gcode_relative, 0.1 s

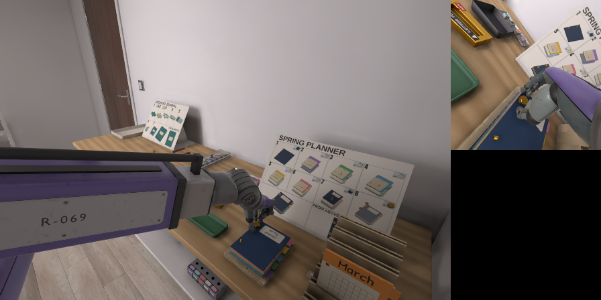R 660 95 55, 8 -7 -99, 85 53 3, 31, tips 13 23 122, 24 69 123, 6 69 123, -8 31 78, -19 33 70. Base. Camera 321 -305 517, 46 80 -38, 87 -49 1

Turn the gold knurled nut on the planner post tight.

G91 G1 X-0.1 Y-0.5 Z1.4 A-0.1 B0.3 C9.0 S37.7
